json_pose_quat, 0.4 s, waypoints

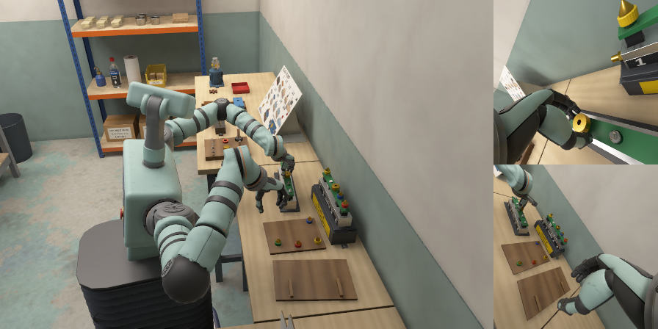R 348 -273 335, 0 0 -100, 98 17 0, 42, tips 13 12 105, 18 66 105, 3 67 105. L 579 177 97, 0 0 -100, -76 -65 0, 36, tips 13 -15 104, 18 -64 105, 3 -64 105. Base. Camera 76 -1029 1002, 22 80 -55, 96 -27 -1
{"right": {"position": [0.348, -0.273, 0.335], "rotation": [0.001, -0.642, -0.766, 0.000], "gripper": 0.042, "thumb": [0.013, 0.012, 0.105], "index": [0.018, 0.066, 0.105], "middle": [0.003, 0.067, 0.105]}, "left": {"position": [0.579, 0.177, 0.097], "rotation": [0.001, 0.908, -0.418, 0.002], "gripper": 0.036, "thumb": [0.013, -0.015, 0.104], "index": [0.018, -0.064, 0.105], "middle": [0.003, -0.064, 0.105]}, "base": [0.000, 0.000, 0.000]}

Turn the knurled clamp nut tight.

{"right": {"thumb": [0.013, 0.011, 0.105], "index": [0.018, 0.066, 0.106]}, "left": {"position": [0.578, 0.177, 0.096], "rotation": [0.000, 0.917, -0.400, -0.003], "gripper": 0.031, "thumb": [0.013, -0.019, 0.104], "index": [0.018, -0.061, 0.105], "middle": [0.003, -0.060, 0.105]}}
